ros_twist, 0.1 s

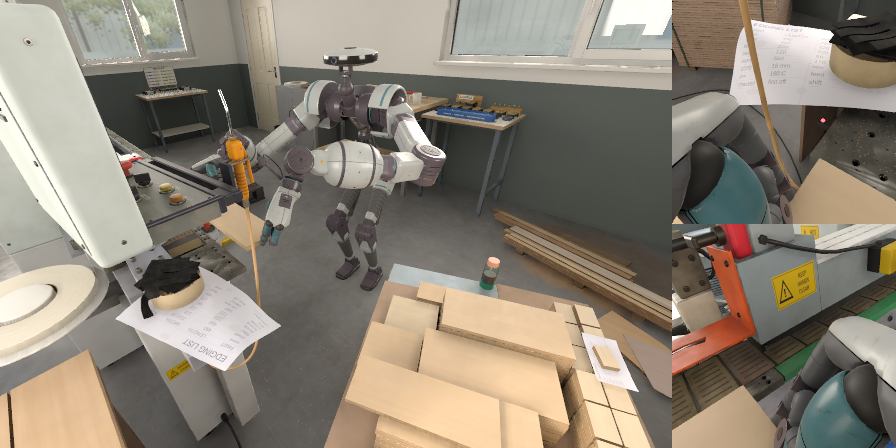R 860 -227 946, 57 34 -75, 49 -87 -2, 0, tips 30 55 100, 25 62 154, 8 55 93. L 947 230 947, 20 -43 -88, -74 -66 15, 0, tips 29 -55 100, 25 -65 155, 9 -55 93. Base. Camera 1434 854 1461, -69 -50 -52, -58 82 -3

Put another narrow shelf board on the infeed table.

right_twist: {linear: {x: 0.218, y: -0.056, z: -0.040}, angular: {x: 0.00, y: 0.00, z: 0.00}}
right_gripper: {position: 0.000}
right_thumb: {thumb_x: 0.000, thumb_y: 0.000, thumb_z: 0.000}
right_index: {index_x: 0.001, index_y: -0.002, index_z: -0.010}
right_middle: {middle_x: 0.000, middle_y: 0.000, middle_z: 0.000}
left_twist: {linear: {x: 0.222, y: -0.032, z: -0.035}, angular: {x: 0.00, y: 0.00, z: 0.00}}
left_gripper: {position: 0.000}
left_thumb: {thumb_x: 0.000, thumb_y: 0.000, thumb_z: 0.000}
left_index: {index_x: 0.008, index_y: 0.010, index_z: -0.012}
left_middle: {middle_x: 0.000, middle_y: 0.000, middle_z: 0.000}
cmd_vel: {linear: {x: 0.000, y: 0.000}, angular: {z: 0.00}}
